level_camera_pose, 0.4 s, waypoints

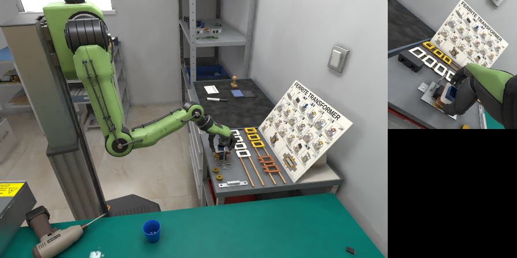R 112 617 811, 8 100 -4, 99 -8 12, 52, tips 15 13 124, 24 80 125, 6 80 125, -10 39 61. Base. Camera 1519, 0 54 84, 100 1 0
R528654453508600496599492512052t500500500i500500500m500500500r500500500 B500500500

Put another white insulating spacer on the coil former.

R528657453508600497599492512037t501508499i500495499m500495499r500501499
